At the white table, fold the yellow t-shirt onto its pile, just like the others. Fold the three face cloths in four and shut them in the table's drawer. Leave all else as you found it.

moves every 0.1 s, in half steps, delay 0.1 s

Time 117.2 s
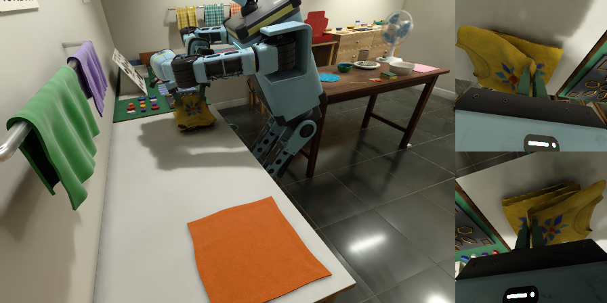C535 R458618543481598493533500406007e442552617 L429618532520598507467500594008e460559463

R495520513 L494518515
R495518511 L495518513
R495516511 L495516511
R495514511 L498514510
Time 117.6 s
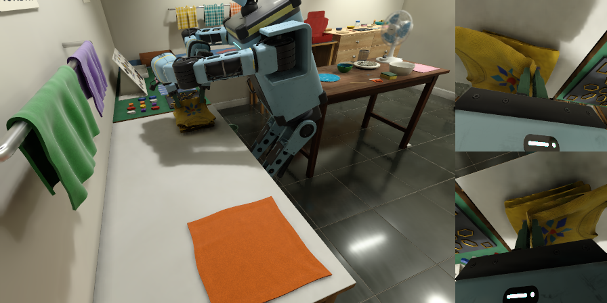C535 R457622545481598493533500406007e443554621 L428622535520598507467500594008e460561467

R498514510 L496514509
R498514510 L496514509
R496512509 L498512510
L499508506
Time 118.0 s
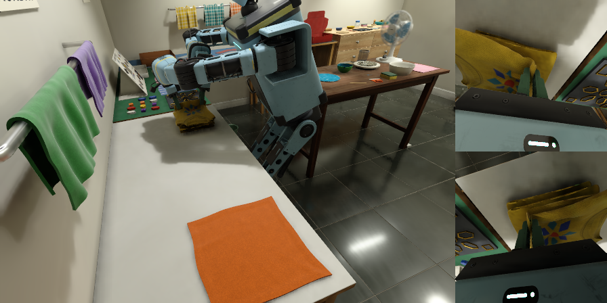C535 R456625548480598493533500406007e444556624 L427625537520598507467500594008e460563470

hold
hold
hold
R498502501 L500500502502500499500
R497504505 L499502506
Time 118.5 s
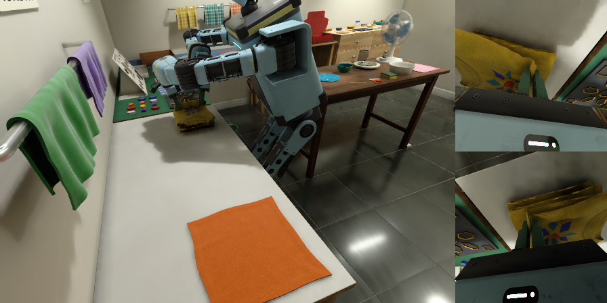C535 R456626548480598493533500406007e445557625 L427626538520598507467500594008e460563471

R496506507 L498504508
R496508509 L498506510500500500500
R495508511 L495508511
R495508513 L495508513
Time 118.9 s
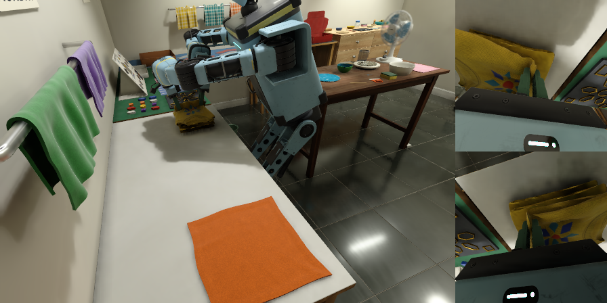C535 R455627549480598493533500406007e445557626 L427627539520598508466500594008e461564473

R495508513 L495508513
R493506511 L495508511
R494504509 L496506507
R497504505 L497504505
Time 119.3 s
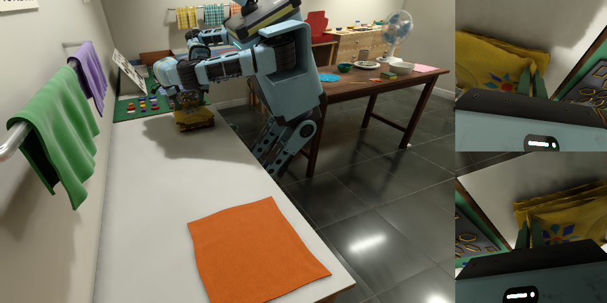C535 R454629552481598493533500406007e447558629 L426628542520598507466500594008e461565477

hold
hold
hold
R499498504500500500507 L497500505500500502506
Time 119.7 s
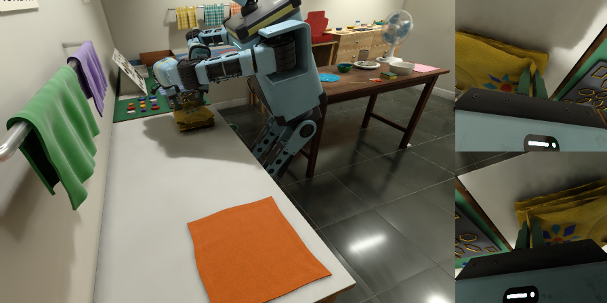C535 R454629553480598493533500406007e448558630 L425629542520598507466500594008e461565478

R498498508500498500513 L496500509500500502512
R498498508 L496500509
R498498508500500500507 L497500505500500500507
R497498505 L499498506
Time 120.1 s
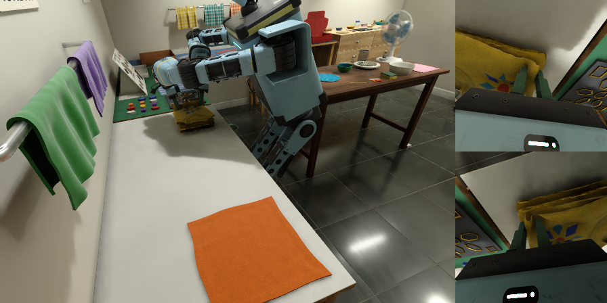C535 R454629554481598493534500406020e448558631 L425629544519598507466500594020e462565480

R497498505500500500506e501490504 L498498508500500500506
R496498507 L498498508
R498498508500500500507 L499498506500500500507
R499498506 L497498505
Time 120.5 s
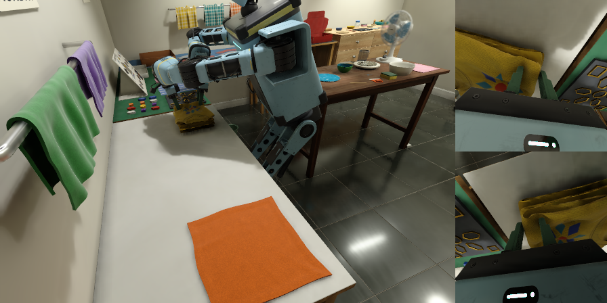C535 R453628555481598493534500406033e449556633 L424629545519598507466500594033e462565482

R499496506 L497498505
R499490504 L499490504
R500482502 L500482502e497482497
R500476498 L500476498
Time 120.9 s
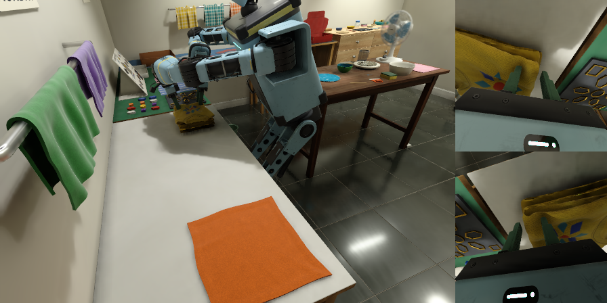C535 R453627556480598493534500406040e450555634 L424627546519598507466500594040e462564483

R500472498500500500504 L501472496500500500504
R501466496 L501464496
R503462495 L501462494
R504460491 L502460490
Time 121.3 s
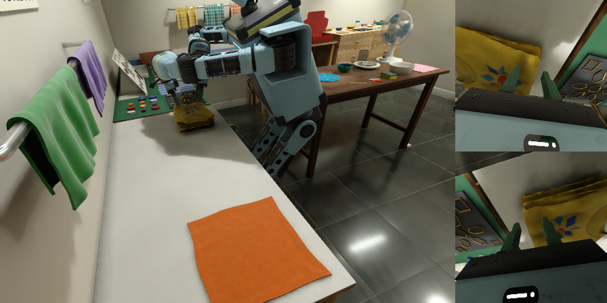C535 R453621556480598493534500406044e450552635 L424621546519598507466500594044e461560481

R505460489 L505458487
R507460481e489470479 L506458483
R508462475 L508462475
R509466471 L511466472
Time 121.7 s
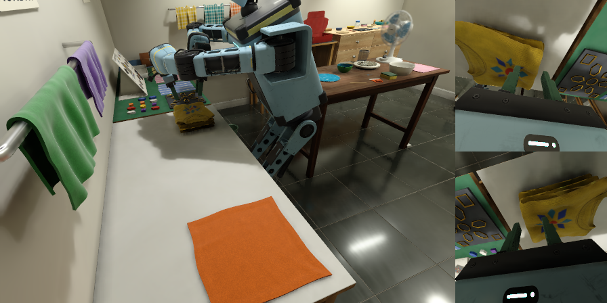C535 R454612553480598493534500406044e448547632 L425612543519598507466500594044e460556477

R511472470 L511472470
R511476472 L509476471
R510482474 L509482473
R508486477 L510486478
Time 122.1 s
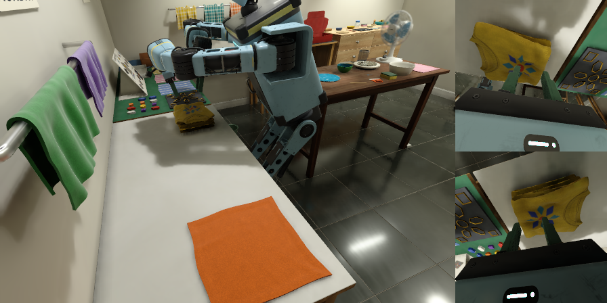C535 R456606547480598493534500406044e445543625 L427606537519598508466499594044e459553468

R507490481 L509488481
R502494490 L505494489
hold
R500500500
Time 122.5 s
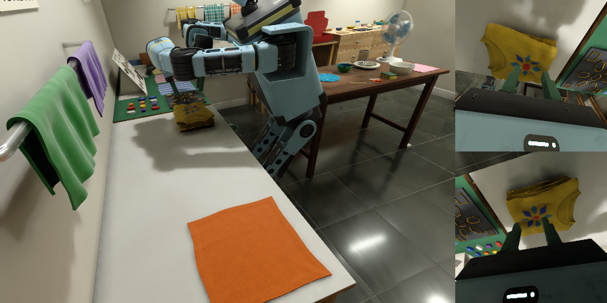C535 R457603543480598493534500406044e443541620 L429604533520598508466499594044e459552463

hold
L500500500
B499503501
B498507503
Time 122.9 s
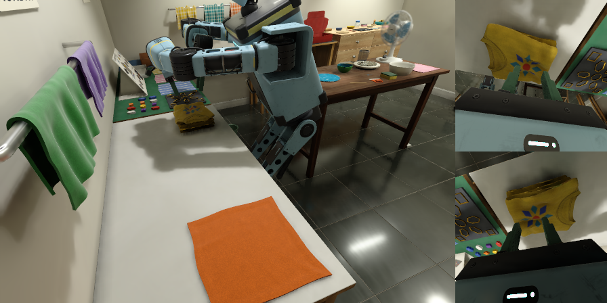C535 R457604543480598493534500406044e443541619 L429604533520598507466500594044e459552463

B497513506
B495518509
B494523511
B492527512
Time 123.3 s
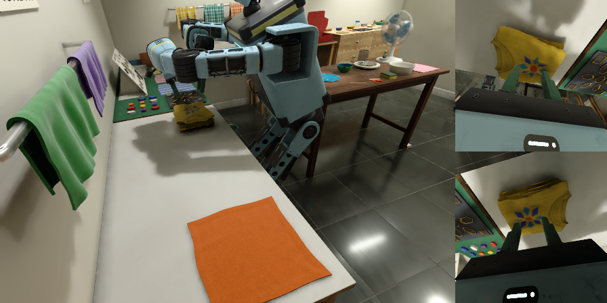C535 R460604536481598492536500407044e443541614 L431604525520598508464500593044e462552458

B491531513
B491533515
B491535516
B490536517
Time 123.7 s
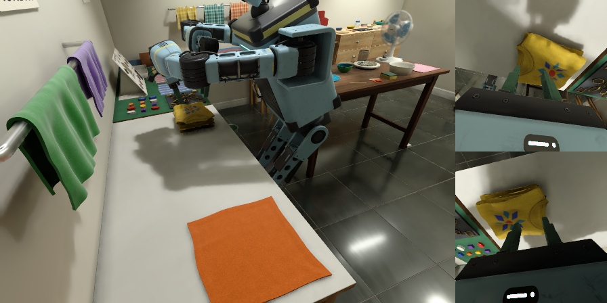C535 R466603519481598491540500408044e446541597 L438603507519598509460500592044e471552442

B490536517
B490536516
B490535516
B490533515
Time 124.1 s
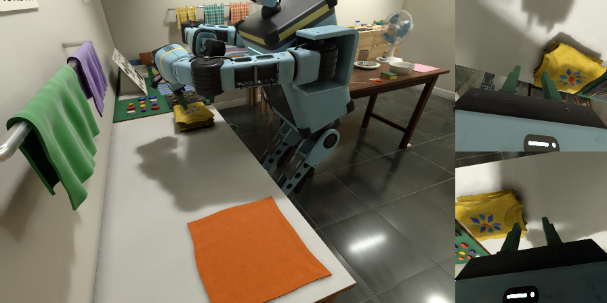C535 R474603501481598491544500410044e450541578 L446604488519598510456500590044e483552424

B491530514
B493527512
B494523510
B495518508
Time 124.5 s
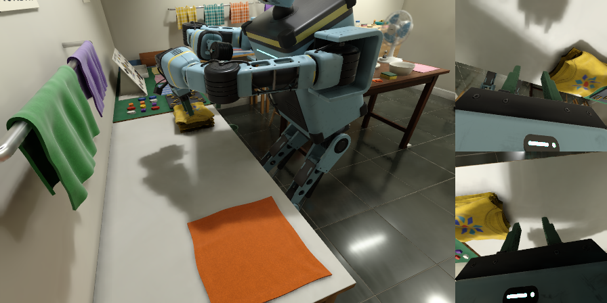C535 R481603486482598490548500412044e454541561 L454603472518598511452499588044e494552409

R500500502 B497513506
B498507504
hold
hold
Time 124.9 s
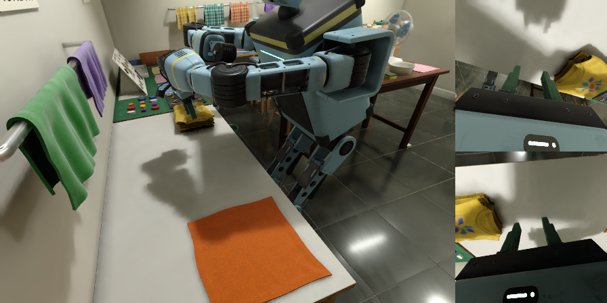C535 R484603480482598490549500413044e456541554 L457604466518598511451499587044e499552403

hold
hold
hold
R498496500504496501500 L498496491501494502500
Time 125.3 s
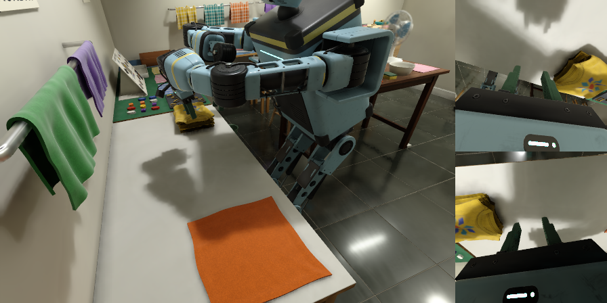C535 R484603481482598490549500413044e456541554 L457604466518598511451500587044e499552403

R496494499505490503500 L494492484505490503500
R495492497507486506500 L493490478507486504500
R495492497507486506500 L493492476507486504500
R495492497507486504500 L493492476507486506500
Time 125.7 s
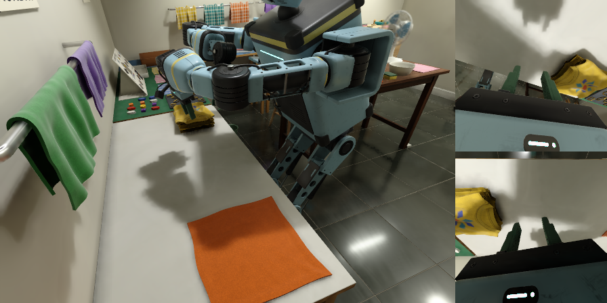C535 R483602481480598492556505417044e456540552 L456602463515598516444495583044e500552398

R494490499507486504500 L493492478507486506500
R492490498507486506500 L493490476507486506500
R492490498509486506503 L493490476507484506503
R492490498509484506500 L494490474506482508500
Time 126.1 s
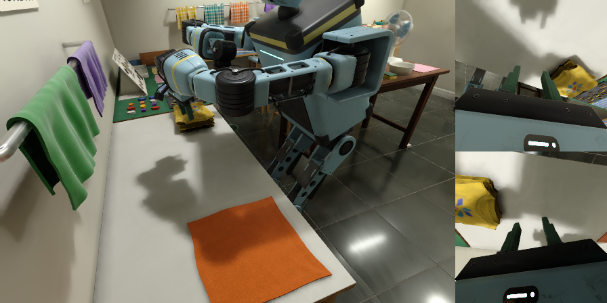C535 R481600480477597495564511424044e456538550 L454600457509597522436488576044e502553390

R490490498508482508500 L494490472506482508500
R488490499508482508496 L495488470508484508496
R488488499508482508495 L495488470508482510495
R486488497510482511500 L495488470508480510500
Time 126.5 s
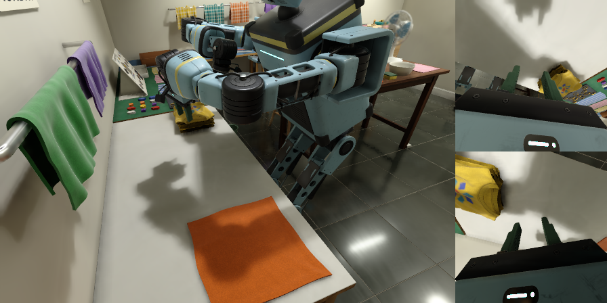C535 R479598480472596498572519434042e456535548 L453598451499596528428480566042e506553382

R486488497510482511500 L497488468508480510500e527496455
R484486498510480511500 L496488466507480512500
R482486498509480513500 L498488467509480514500
R482486498509480514503 L498486467509480514500
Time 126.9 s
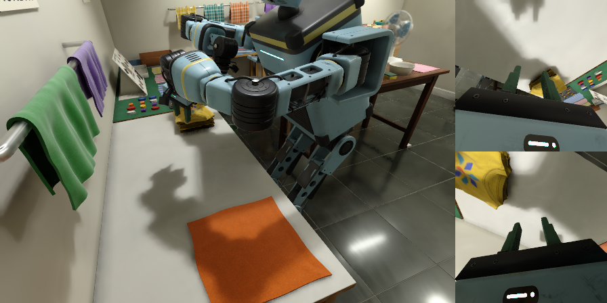C535 R476595479465594500579530447042e456532545 L452595444486594533421470553042e512553372

R480486497511480515500e502478490 L498486465508478516503
R478486497510480517495e504476491 L500486465506478516500
R478486497510480517500 L502486467506478518496
R476484496508480518500 L500486467505478520500
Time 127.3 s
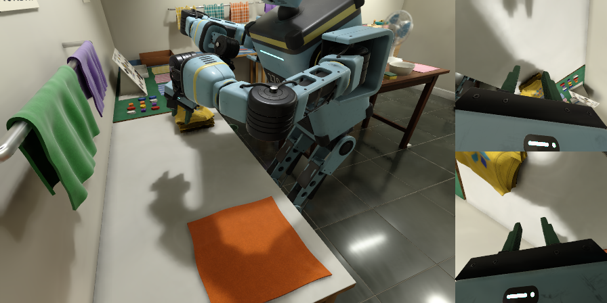C535 R471592479453588501582544464039e457527543 L452591436468588534418456536041e521554360

R474484496508480518500 L500486467505478520500
R474484496507480520500 L501486469505478520500
R474486496507480520500 L501486469505478522500
R473484493507482522503 L503486470505478524500
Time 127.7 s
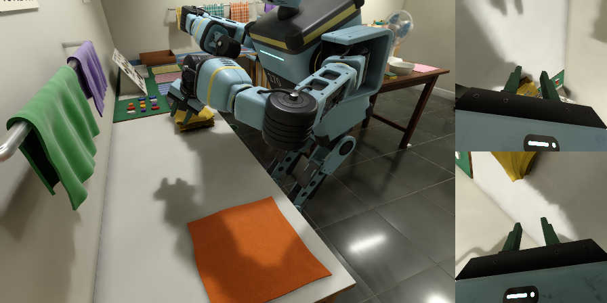C535 R466589478442581498580556477039e458525543 L452589430451581532420444523039e527555355

R473484493507482522500 L503486472503480523500
R473486493507482524495 L502484474503480523503
R472486495507484524500 L502486476501480523500
R473486493505484524500 L504488476500480525495
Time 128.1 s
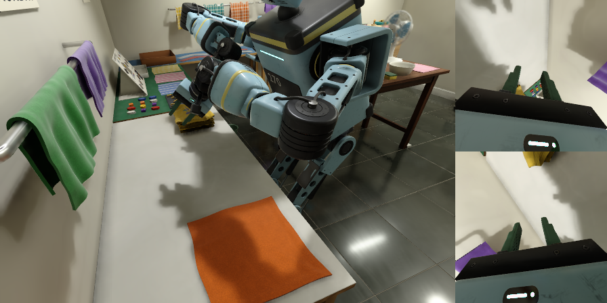C535 R459585476428569493570571492037e459522542 L453585424432569524430429508042e536558349

R473486491503484523500e504486499 L504486474500478525500e521508489
R473486491503486523500 L506486477498478524500
R473486491502488525500 L505486479496480524500
R473488493502488525500 L504488483496482524500
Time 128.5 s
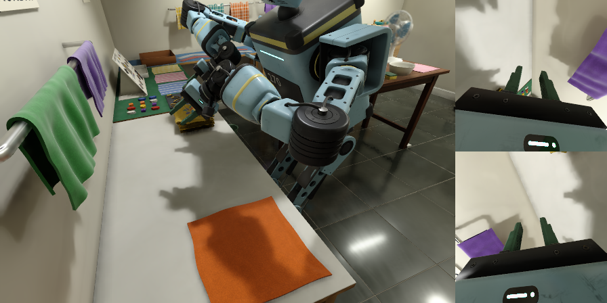C535 R454582475419558487558581500037e460520542 L454582419419557513442418500037e539560347

R475488492501488523503 L502488482496482524500
R475488492499490522500 L504488483496482524503
R475488492499490522496 L504490484497482522500
R477488492499490522500 L503488486497484522496
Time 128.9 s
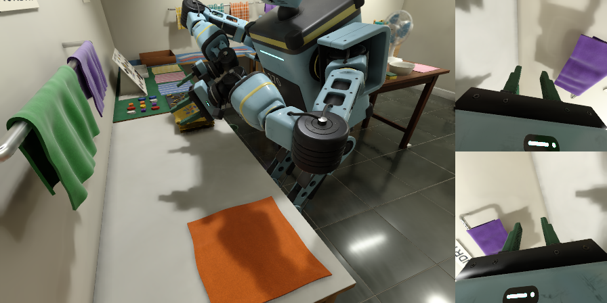C535 R449580473412543480543590504037e460520541 L455580415409542501458410495040e541564347

R479490493499492522500 L503490488495484521495
R481490491497494522500e498498489 L505490489495484521500
R481492491497494520500e501498486 L502492490495486519500
R481492493497494520500 L502492490496488517500
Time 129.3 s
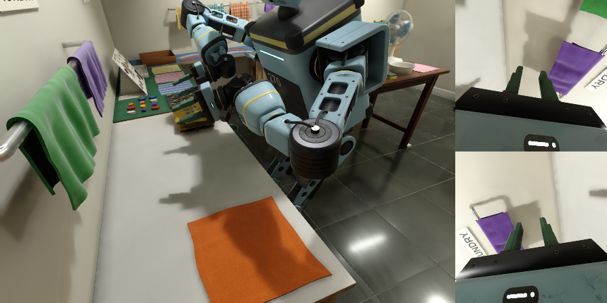C535 R444578471407528474527596505036e460520540 L456577413404527489473404494035e540569349

R483492494498494518503 L502494492494488517500
R485492494496496517500 L502492492494488517500
R487494495496496516495 L502494492496488516500
R487494495496496516500 L502494492496490516500
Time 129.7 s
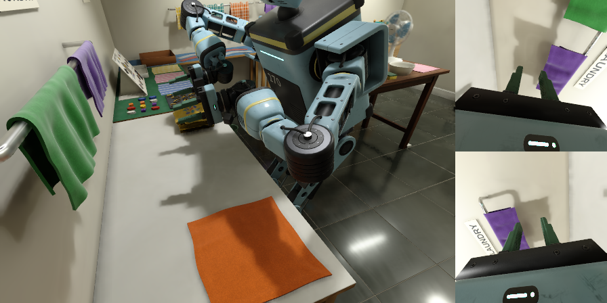C535 R440576470406513470513599503036e459521538 L456576411403513479487401496035e539574351

R487492493496498516500 L501494494494490515503
R489494493495498513500 L499494496494490515500
R489496495495498513500e495514497 L499494496495492513496
R488496497497498514500e493520502 L501496496495492513500
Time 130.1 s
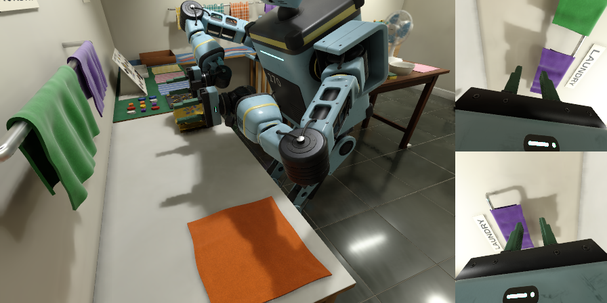C535 R438575469405503468503600501034e459522536 L456575410404503472497400499038e537577353

R491496496497498514500e492524506 L501496496497492514500e494504509
R491494496495498511500e492524506 L501494496497492512500
R491496496495498511500e493520502 L499494496497494512500
Re496514501
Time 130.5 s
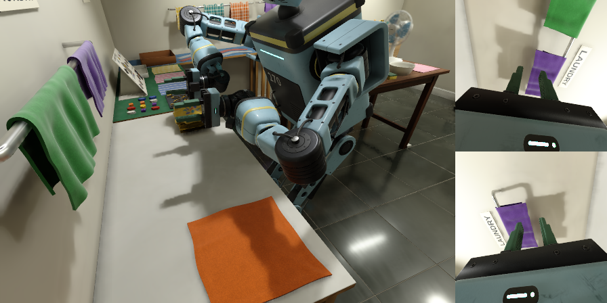C535 R436573468406494467494600498034e457527537 L456573409406493467506400502034e536578355

L500500500500498502500
hold
hold
R500500500
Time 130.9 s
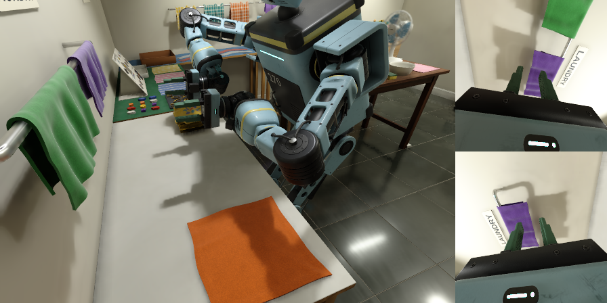C535 R435574468406492466492600497034e457528537 L456573409406491466508400502034e535579355

hold
R495500497500500502500 L495502497498500501500
R485502492499500506500e496516499 L485506494497502505500e502498499
R478506489496502509505e493530502 L477508494496502507505e501504502
R474506488496500509500e492538506 L473506493496500509500e497506505
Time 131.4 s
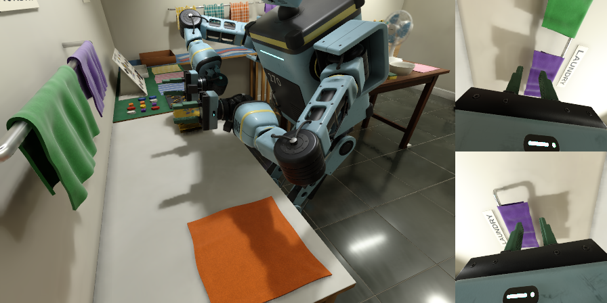C535 R433574467406489466489599496034e457529537 L454574408406488467511401504034e536579355

R470506487495500511500e491538510 L469506492495500511500
R469506484495500513500e492542506 L467504492495500513500
R467504482497500514500e495544505 L465504490495500513500
R463502481496500516500e496546507 L462502489494500515500
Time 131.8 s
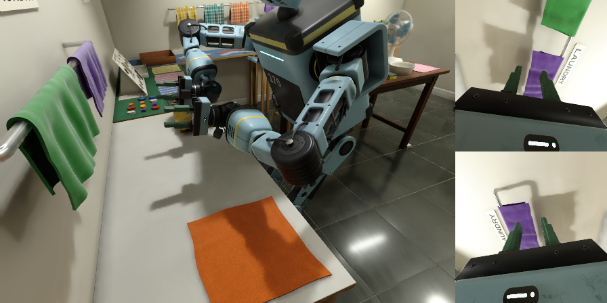C535 R427575463408479467481598493039e455538538 L447575407408479467519402508039e535580356

R461504482494500517505e497548503 L458504488494500515505
R459504482494498517500e499544498 L456504487494500517500
R458502479493498519500e499544494 L456504487493500519500
R458500479493500519500e501548494 L456502487493500519500
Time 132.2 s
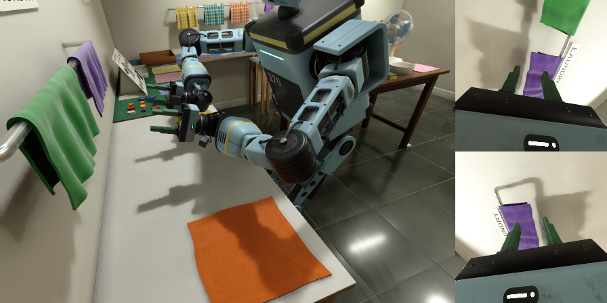C535 R417576459412464469467593488044e454550538 L437576404412465469533406513044e531581360

R459500482493500519500e502544490 L458498488493500519500
R461496484493500519500e503540488 L460496488493500519500
R465492483494498517500e503534486 L462492489494500517500
R466488486494498517500 L466486488494500517500
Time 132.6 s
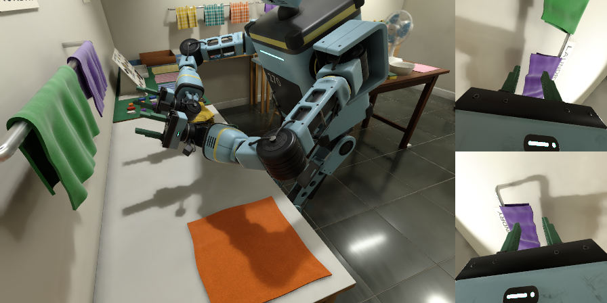C535 R408575455418451471454587484044e455559536 L428575401418451471545413517044e526582365

R470484489494500515500 L469482491494500517500
R474484490495500513500 L473484491495500513500
R478482489495500513500 L475482492495500511500
R480482491495500511500 L479482493495500511500
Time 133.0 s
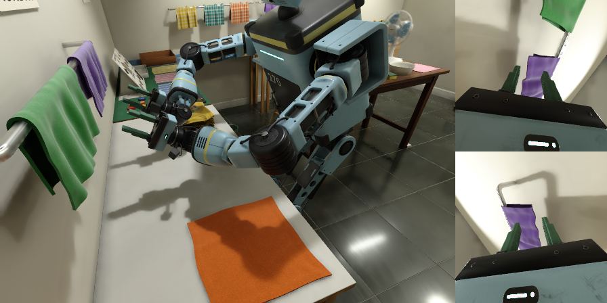C535 R402571453424441473445581480044e456561531 L422572399424442473555419521044e522582369

R483484494496500509500 L483484494498500510500
R484484496498500510500 L485486494498500510500
R489490495499500506500 L488488497498500508500
hold
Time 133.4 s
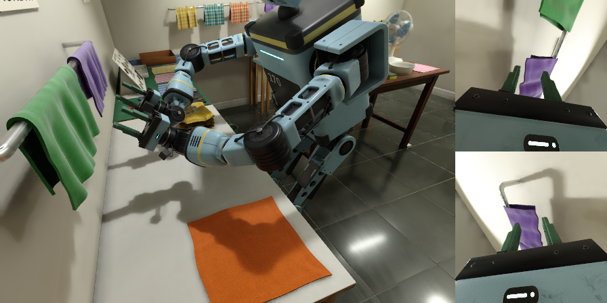C535 R399568451428436474440577478044e456562529 L419569398428436474560423522044e520581371

R500500500500500500500
hold
R500500500
R497498497 L496498499
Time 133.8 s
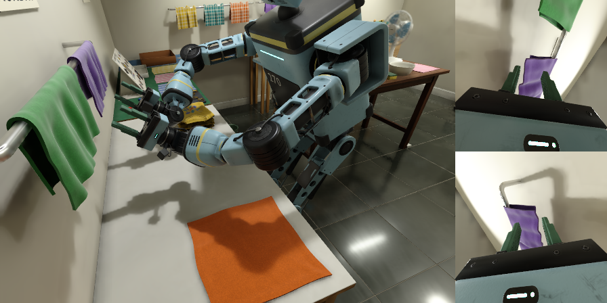C535 R399568451428436474439577478044e456562529 L418568398428436474561424522044e520581372

R493494496 L493496496
R488492497 L489490495
R484488496 L485488494
R481486493e500488490 L481486493
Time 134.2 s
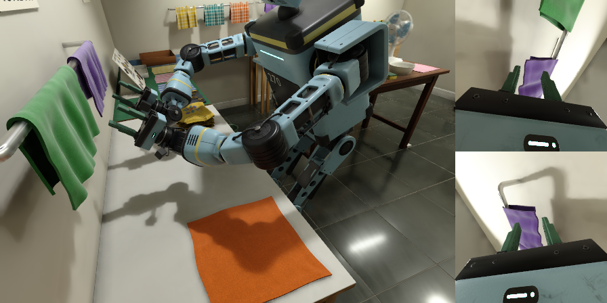C535 R397567451428436474439577478044e456562528 L416567397428436474561424522044e519580372

R480484491 L479486493
R481484493 L480486491
R483486494 L481486493
R483488494 L484486496
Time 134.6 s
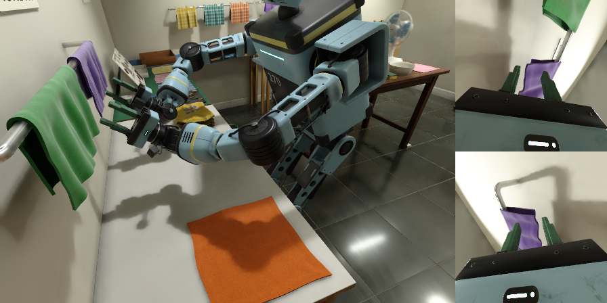C535 R393563449428436474439576478044e456560526 L412564396428436474560423522044e517579374

R487490495 L487488495
R490494498 L491494496
hold
hold
